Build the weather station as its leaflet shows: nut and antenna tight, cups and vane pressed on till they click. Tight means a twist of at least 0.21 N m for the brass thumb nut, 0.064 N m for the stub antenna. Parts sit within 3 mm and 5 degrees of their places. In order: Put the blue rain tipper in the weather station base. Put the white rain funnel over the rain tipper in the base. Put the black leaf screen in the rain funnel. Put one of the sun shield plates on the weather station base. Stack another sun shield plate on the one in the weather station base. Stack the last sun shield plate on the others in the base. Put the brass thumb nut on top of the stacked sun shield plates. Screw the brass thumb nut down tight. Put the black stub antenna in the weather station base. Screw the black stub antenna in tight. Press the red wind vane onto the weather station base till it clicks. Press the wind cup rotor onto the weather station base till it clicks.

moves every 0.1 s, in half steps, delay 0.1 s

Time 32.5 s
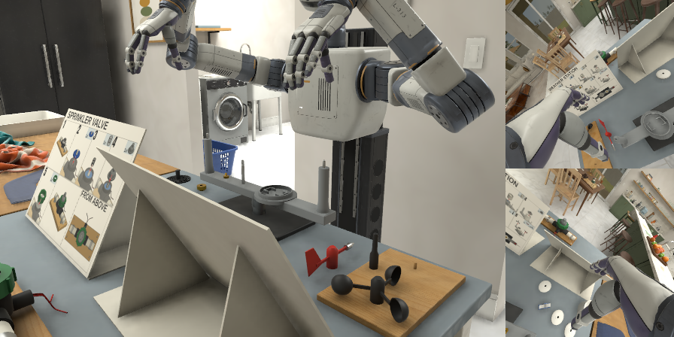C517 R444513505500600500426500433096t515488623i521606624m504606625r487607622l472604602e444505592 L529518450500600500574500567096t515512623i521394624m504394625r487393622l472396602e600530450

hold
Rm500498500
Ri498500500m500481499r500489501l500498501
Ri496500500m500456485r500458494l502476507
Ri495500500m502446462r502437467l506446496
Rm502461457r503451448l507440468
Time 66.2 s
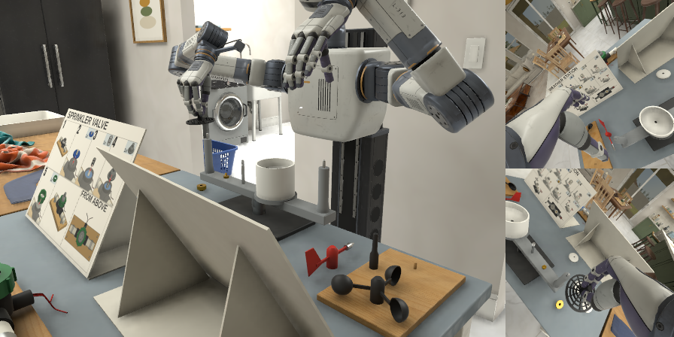C517 R467544531500600501453501412004t515536624i524554625m506557625r490543556l478542551e438514624 L529518450500600500574500567096t515512623i521394624m504394625r487393622l472396602e600530450

R574498408498492500500e508474382
R576502408498492500500
R578506408500492500500
R578508408500492500500
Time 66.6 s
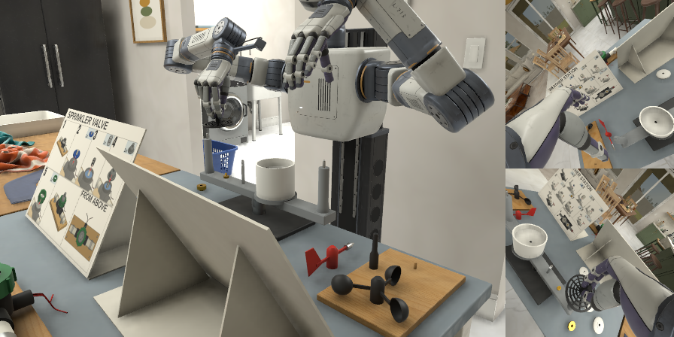C517 R481544514500600500458500409004t515536624i524553625m506557625r490543556l478542551e441510601 L529518450500600500574500567096t515512623i521394624m504394625r487393622l472396602e600530450

R576506408500492500500
R576506408498492500500
R576508410498492500500
R576514410498492500500
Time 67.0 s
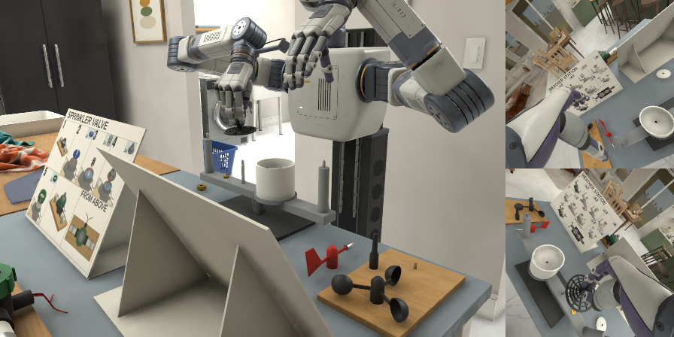C517 R496546496500600501463501407004t515536624i524553625m506557625r490543556l478542551e449508580 L529518450500600500574500567096t515512623i521394624m504394625r487393622l472396602e600530450

R574522410498494500500
R572530414498494500500
R558540430498494500500
R542544450498494500500
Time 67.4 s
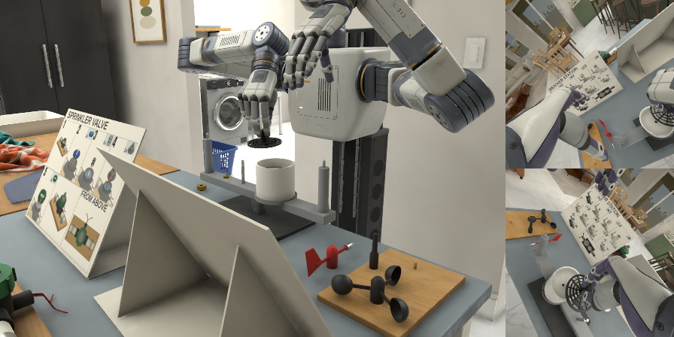C517 R510551480500600501467500406004t515536624i524553625m506557625r490543556l478542551e460509563 L529518450500600500574500567096t515512623i521394624m504394625r487393622l472396602e600530450

R522540472
R510530488500498500500t500511497m500493497
R502518498
R500512500
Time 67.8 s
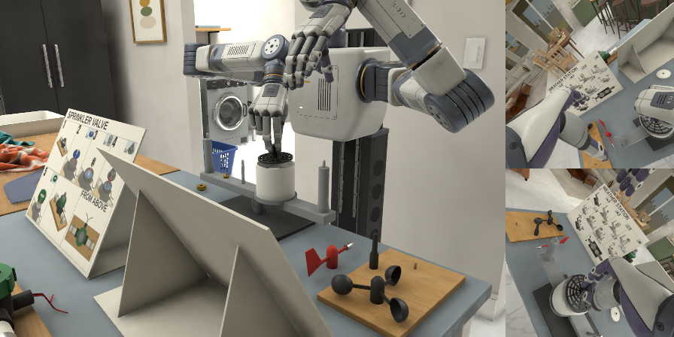C517 R513557476500600501469500405004t515536624i524553625m506557625r490543556l478542551e462513560 L529518450500600500574500567096t515512623i521394624m504394625r487393622l472396602e600530450

hold
hold
hold
hold
R502504502498500504500
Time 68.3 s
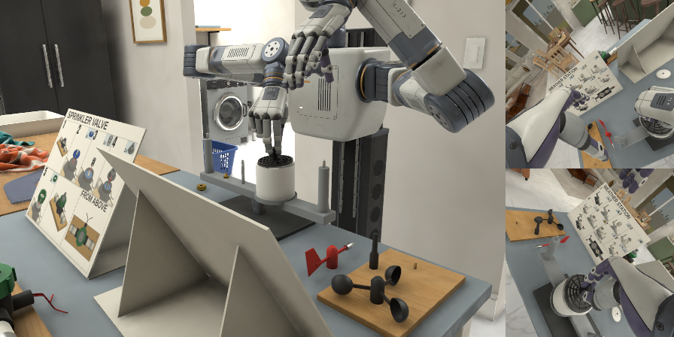C517 R513558476500600500469500405004t515536624i524553625m506557625r490543556l478542551e462513560 L529518450500600500574500567096t515512623i521394624m504394625r487393622l472396602e600530450

R502508502496500510500
R504512502
R502510500
R500512500
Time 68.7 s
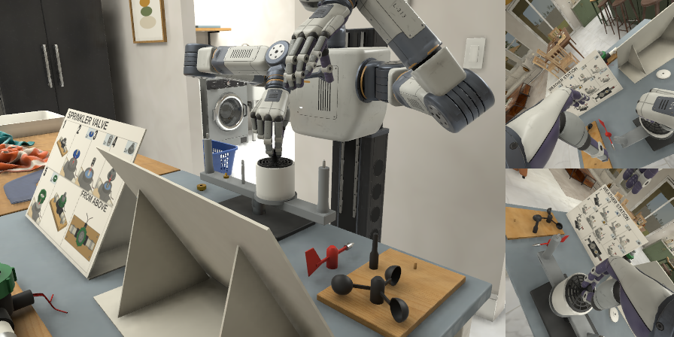C517 R513560476495600499469497405004t515536624i524553625m506557625r490543556l478542551e463513559 L529518450500600500574500567096t515512623i521394624m504394625r487393622l472396602e600530450

R500512500
R500514500
R500512500
R500512500
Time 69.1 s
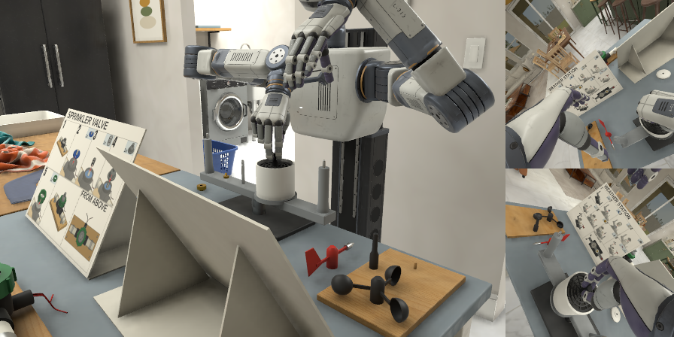C517 R513562476495600499469497405004t515536624i524553625m506557625r490543556l478542551e463514559 L529518450500600500574500567096t515512623i521394624m504394625r487393622l472396602e600530450

R500512500
R500512500
R500510500
R500508500
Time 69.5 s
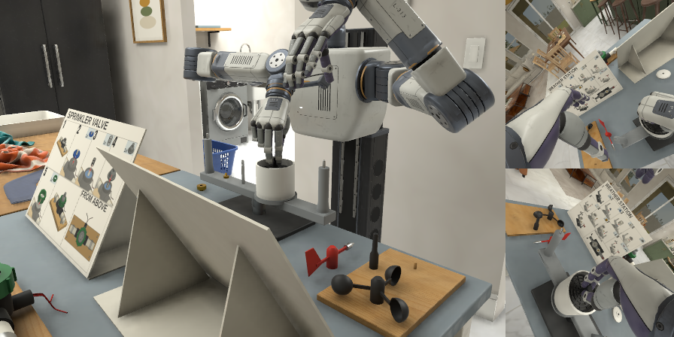C517 R513564476495600499469497405004t515536624i524553625m506557625r490543556l478542551e463515559 L529518450500600500574500567096t515512623i521394624m504394625r487393622l472396602e600530450

R500500500i499495499m499492496
hold
hold
hold
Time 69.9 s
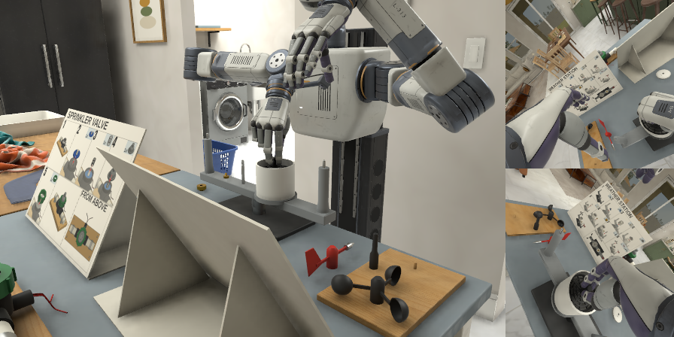C517 R513564476495600499469497405004t515536624i524553626m505557625r490543556l478542551e463515559 L529518450500600500574500567096t515512623i521394624m504394625r487393622l472396602e600530450

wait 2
R500500500t500510497m500493497
R500496500t500505499i499498500m500497499
R500492500t500499500i500501500m500501500
R500484500t500498500i500503500m500503500
R500468500t500496500i500505500m500504500
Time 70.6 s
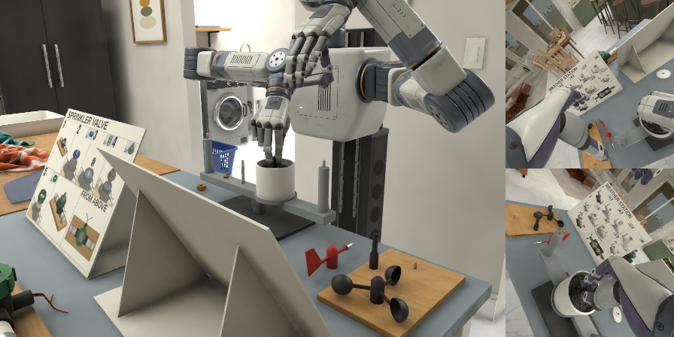C517 R513563476495600499469497405007t515534625i524554626m505559625r490543556l478542551e463514559 L529518450500600500574500567096t515512623i521394624m504394625r487393622l472396602e600530450

R496450504t500488500i500512499m500512500r500499502l500499501
R480440516500502500500t500491500i500515500m500510500r500498506l500498505
R460442532t500498500i500507500m501502500r500499504l500499504
R436450550500504500500t500491500i500512500m501509500r500497504l501498504
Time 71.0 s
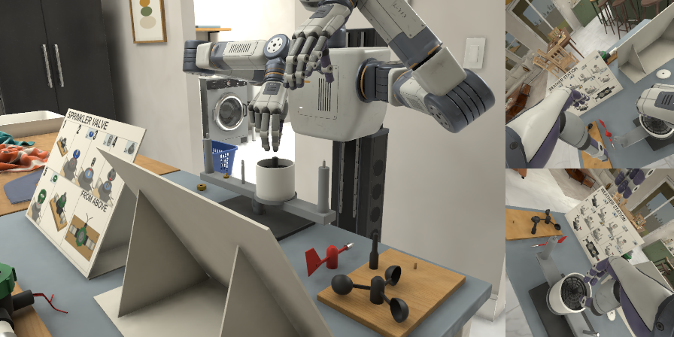C517 R510552479495600498468497405028t515525625i524568626m506569626r490542560l478540555e461509563 L529518450500600500574500567096t515512623i521394624m504394625r487393622l472396602e600530450

R418466564500504498500t500479500i500521500m500520500r500498504l501499504
R408478570500504498500t500476500i500524500m500522500l501500504
R406490572502504498500m500516499
R408498572r500500502
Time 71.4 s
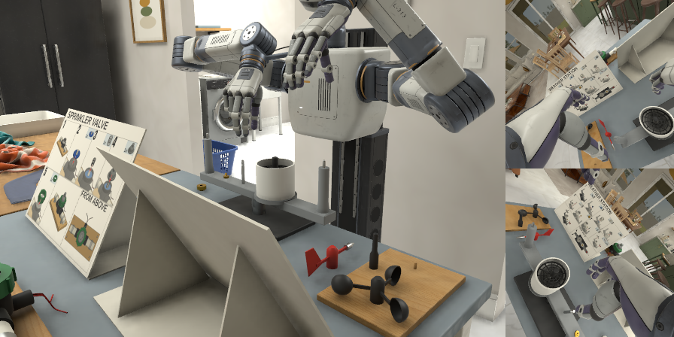C517 R493547492496600498465497406073t515503625i524592626m506591626r490540564l479539559e449508579 L528518451500600500574500567096t515512623i521394624m504394625r487393622l472396602e600530450

R406504574502504498500m500503500l500500501
R406504574500504500500r500501501
R406504574500504500500r500501501
R408506572500504498500
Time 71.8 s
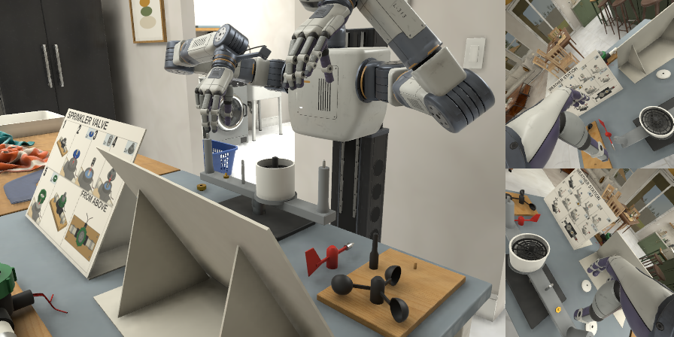C517 R475548506497600498463497407078t515500625i524593626m506594625r490540566l479539560e441512599 L529518450500600500574500567096t515512623i521394624m504394625r487393622l472396602e600530450

R406508572502504498500
R406514574502504498500
R408518572502504500500
R410528572500504500500
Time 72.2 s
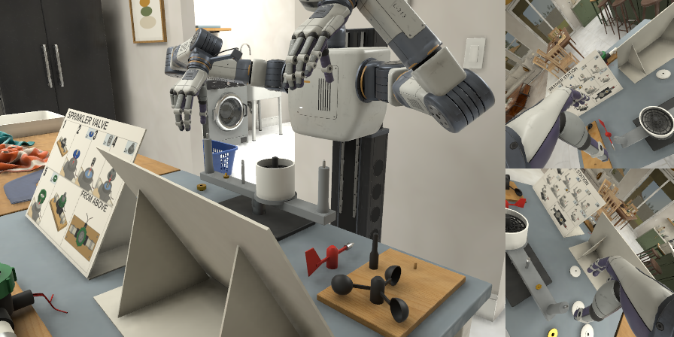C517 R457550520498600499461499408078t515500625i524593626m506594625r490540566l479539560e437517619 L529518450500600500574500567096t515512623i521394624m504394625r487393622l472396602e600530450

R410536570500504500500
R414550566500504498500
R420560562502504498500
R428576556502506498500
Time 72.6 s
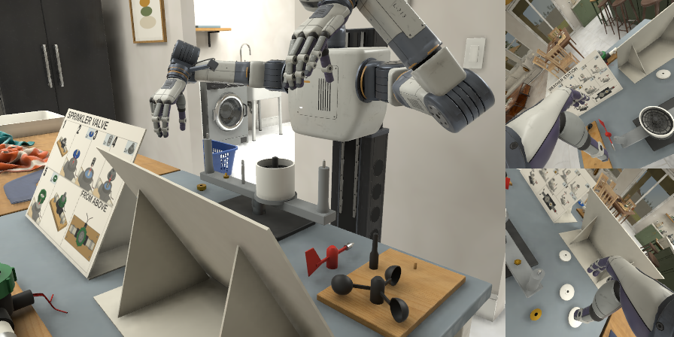C517 R441559533499600499458499409078t515500625i524593626m506594625r490540566l479539560e439524637 L529518451500600500574500567096t515512623i521394624m504394625r487393622l472396602e600530450

R436586550
R450598540500504500500
R460604530500504500500e510526534
R472606522500504500500
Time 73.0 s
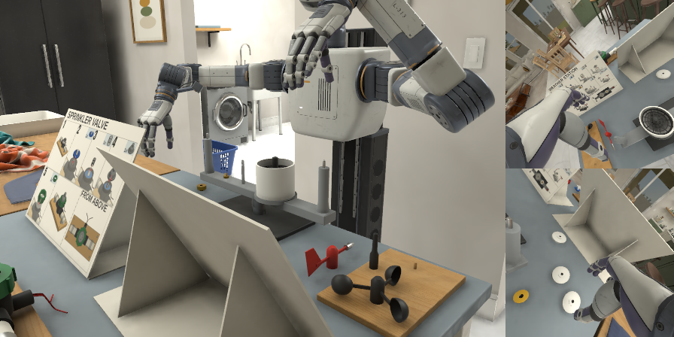C517 R430577541500600500456500410078t515500625i524593626m506594625r490540566l479539560e441530646 L529518451500600500574500567096t515512623i521394624m504394625r487393622l472396602e600530450

R482598514500504500500
R492578508
R496558504500502500500
R498534500
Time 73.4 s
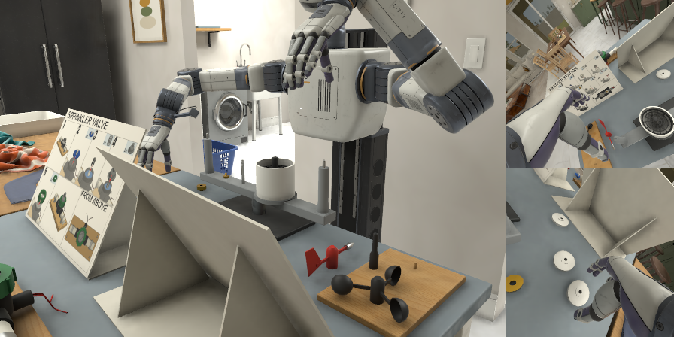C517 R427593543500600500454500411078t515500625i524593626m506594625r490540566l479539560e442535647 L529518450500600500574500567096t515512623i521394624m504394625r487393622l472396602e600531450

R500524500
hold
hold
hold
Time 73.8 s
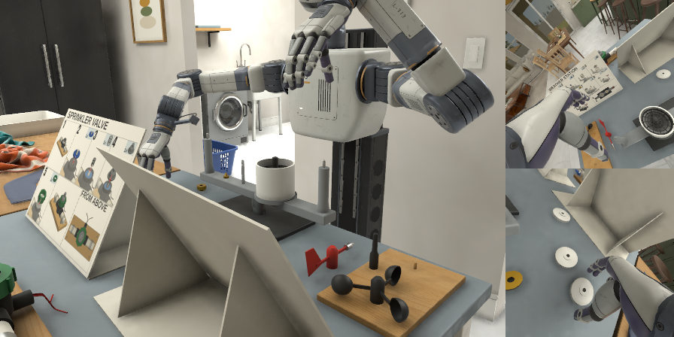C517 R427596543500600500454500411078t515500625i524593626m506594625r490540566l479539560e442536647 L529518450500600500574500567096t515512623i521394624m504394625r487393622l472396602e600531450

R500512500
R500522500500502498500
R500528500
R500522498
R500514500
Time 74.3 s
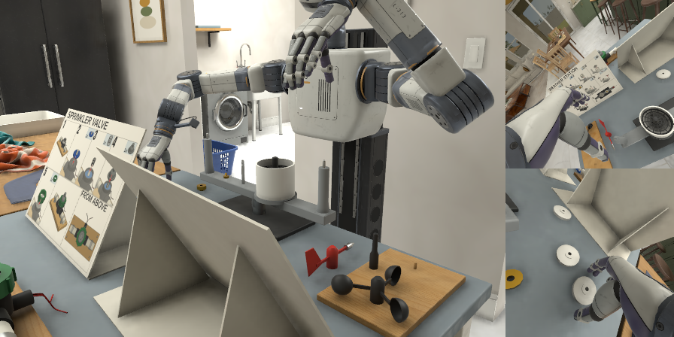C517 R427600543501600500453500412078t515500625i524593626m506594625r490540566l479539560e442537646 L529518450500600500574500567096t515512623i521394624m504394625r487393622l472396602e600531450

hold
hold
Rt500505500i500496500m500494500
Rt500511500i500490500m500488500
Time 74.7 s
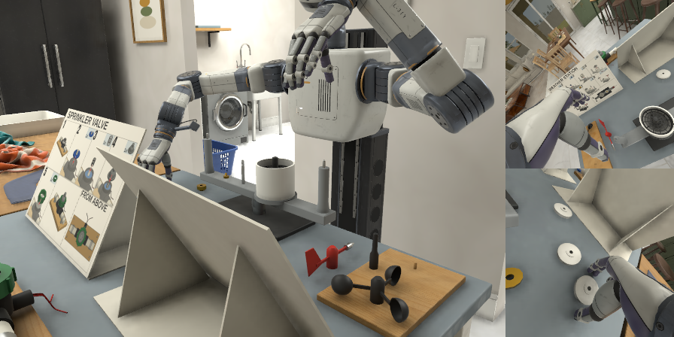C517 R427601543500600500453500412078t515500625i524593626m506594625r490540566l479539560e442538646 L529518450500600500574500567096t515512623i521394624m504394625r487393622l472396602e600531450

Rt500511500i500490500m500488500
Rt500510500i500490500m500494500
Rt500502500i500496500m500495500
Rt500498500i500501500m500499500
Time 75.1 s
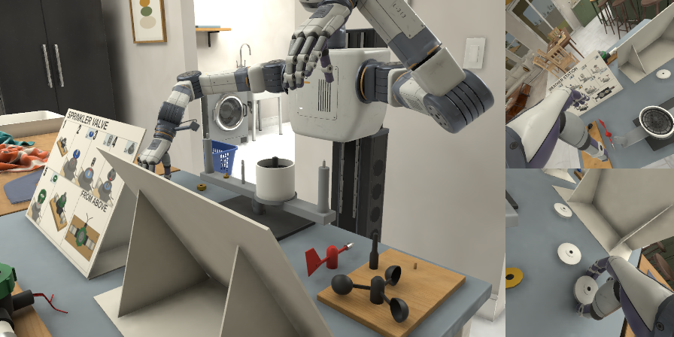C517 R427601543500600500453500412055t515512625i524581626m506582625r490540566l479539560e442538647 L529518450500600500574500567096t515512623i521394624m504394625r487393622l472396602e600531450

Rt500503499i499499499m500497499r500500499l500500499
Rt501510499i499497499m500496499r500500497l500500497
Rt501512499i499495499m500494499l501500497
R500498498t500510499r500500497
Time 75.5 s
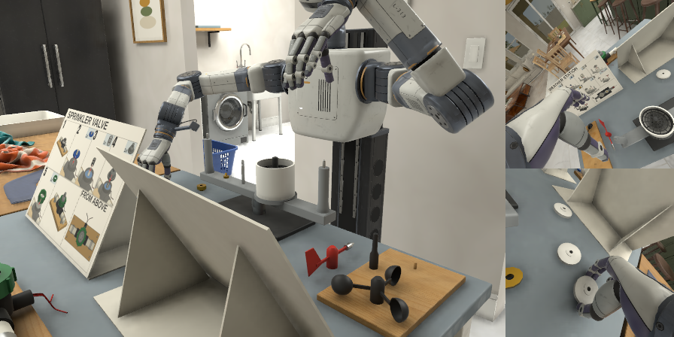C517 R427601543500600500453500412053t515512624i523581625m506581625r490540564l478539558e442538647 L529518450500600500574500567096t515512623i521394624m504394625r487393622l472396602e600531450

R500492498t500512499i500493500m500491499r500500497l501501498
R500470498l500500498
R502444500r500500497l500500498
R506412496m500493499l500500498
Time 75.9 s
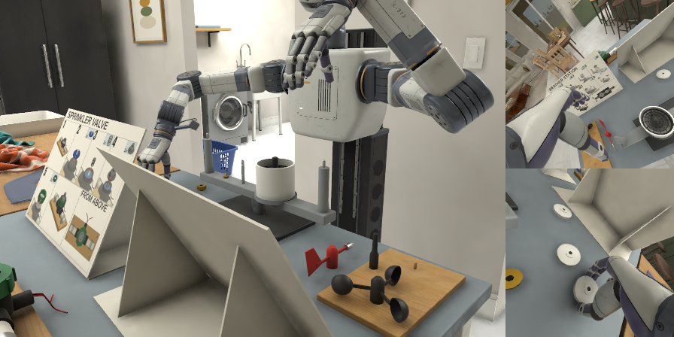C517 R427598543500600500453500412052t515512624i524580625m506580625r490540561l479540555e442536647 L529518450500600500574500567096t515512623i521394624m504394625r487393622l472396602e600531450

R512392492t500513499r500501497l500501498
R520384486
R528384480r500501498l500501498e490460482
R538388472e490458468
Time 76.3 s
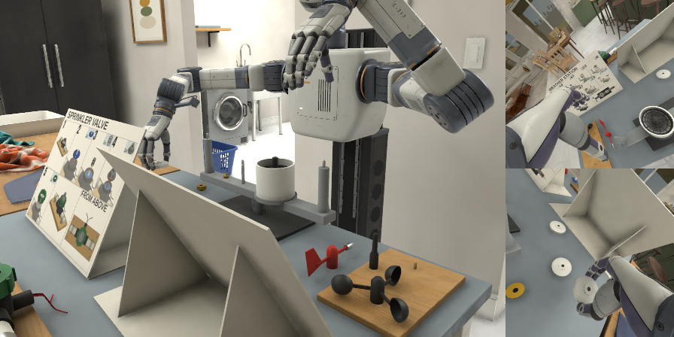C517 R430578541500600500453500412052t515512624i524579626m506580626r490541558l479541553e441530646 L529518450500600500574500567096t515512623i521394624m504394625r487393622l472396602e600530450

R548396466e488458458
R562406456r499501499l500501499e486462446
R572416450e488458430
R580434442
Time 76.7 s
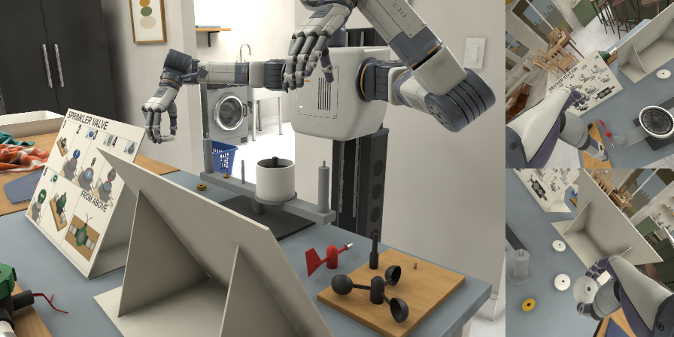C517 R440558534500600500453500412052t515512624i524579626m506580626r490542557l478542551e438522636 L529518451500600500574500567096t515512623i521394624m504394625r487393622l472396602e600530450

R588446438
R594462434
R598472432
R600484430
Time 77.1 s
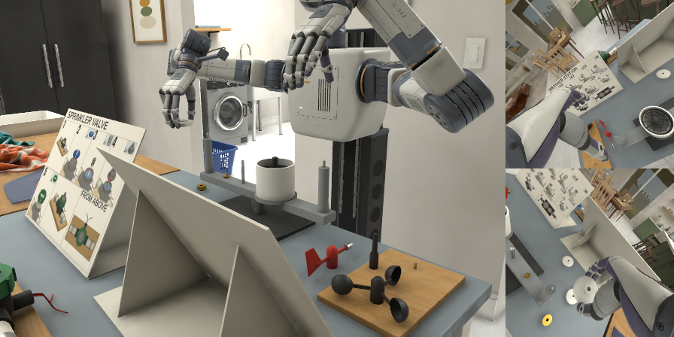C517 R457548522500600500453500412052t515512624i524579626m506580626r490542556l478542551e438515618 L529518450500600500574500567096t515512623i521394624m504394625r487393622l472396602e600530450

R600490428
R600502430
R598514432
R592532436e532490398
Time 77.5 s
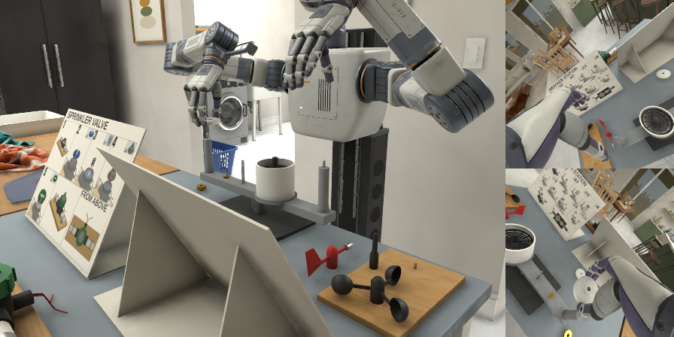C517 R476547509500600500453500412052t515512624i524579626m506580626r490542556l478542551e441511596 L529518450500600500574500567096t515512623i521394624m504394625r487393622l472396602e600530450

R584548440
R566568454
R544574470
R522562486
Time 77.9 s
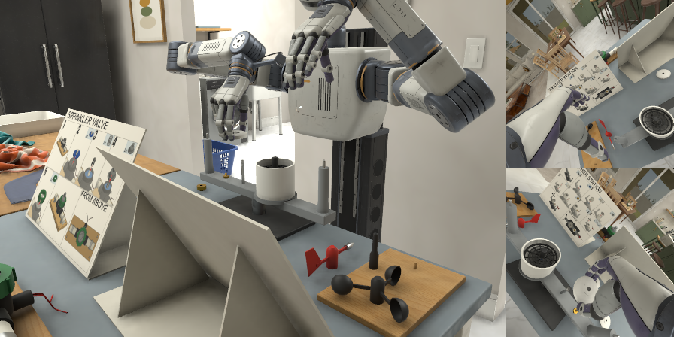C517 R491557498500600501453501412052t515512624i524579626m506580626r490542556l478542551e447514582 L529518450500600500574500567096t515512623i521394624m504394625r487393622l472396602e600530450

R510546494t502513499r500501499
R502526498
R500516500
hold
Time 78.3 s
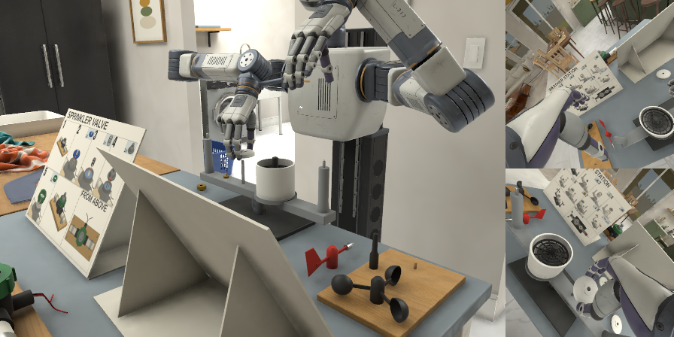C517 R493565497501600500453500412052t516512624i524580626m506580626r490543556l478542551e447517580 L529518450500600500574500567096t515512623i521394624m504394625r487393622l472396602e600530450

hold
hold
R500500500
R500504498500500502500
R498508498500500504500
